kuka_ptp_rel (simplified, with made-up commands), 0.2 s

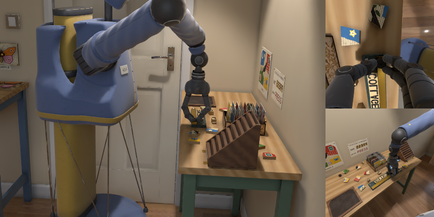R joints 123 35 -114 136 -69 16 3, 529 -132 865, -1 -1 -100, -100 -9 1, 11, tips 0 -17 176, 15 16 177, -15 17 177. Torso joints 512. Base. Camera 824 -1874 1414, -24 93 -28, 97 26 3

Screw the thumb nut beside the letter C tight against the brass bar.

PTP_REL {A1 -0.56, A2 0.47, A3 0.73, A4 -0.17, A5 -0.64, A6 0.17, A7 13.41}
GRIP(0.0)
